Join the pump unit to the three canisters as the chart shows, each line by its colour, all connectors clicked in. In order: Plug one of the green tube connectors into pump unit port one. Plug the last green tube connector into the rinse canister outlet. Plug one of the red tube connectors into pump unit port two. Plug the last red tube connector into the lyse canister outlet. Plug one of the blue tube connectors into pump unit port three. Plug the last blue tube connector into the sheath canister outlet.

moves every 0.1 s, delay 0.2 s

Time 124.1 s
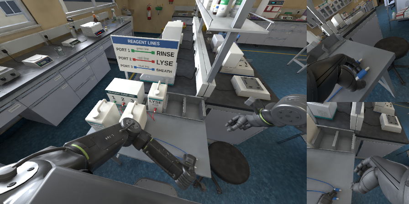C549 R582604300448584482555548568028t513519604i520560606m505560605r491534556l482533550e627552224 L551669276515599494448502414025t513480604i520442605m505442605r491466555l482467550e470604297

Lt500497500i500505500m500505500
Lt500497500i500505500m500504500
Lt500497500i500506500m500505500
Lt500501500i500501499m500504500
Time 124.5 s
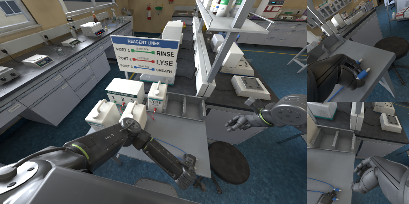C549 R582604300448584482555548568028t513519604i520560606m505560605r491534556l482533550e626552224 L551669276515599494448502414016t513476604i520448606m505447605r491466555l482467550e470604296

Li500500499m500504500
Lt500499500i500503499m500499500
Lt501489498i499507499m500502499r500500499l500500499
Lt502481494i498511497m500505497r500500497l500500498
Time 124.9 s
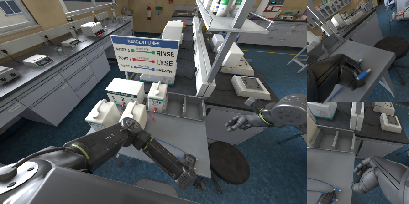C549 R582604300448584482555548568028t513519604i520560606m505560605r491534556l482533550e626552224 L551669276514599493448502414014t513477604i520450605m505451605r491466555l482467550e470604296

Lt502476491i497513495m499509496
Lt502478492l501500498
Li497514495m499510496r500500498l501499498
Lt503486496i498511496m500506498r500500498
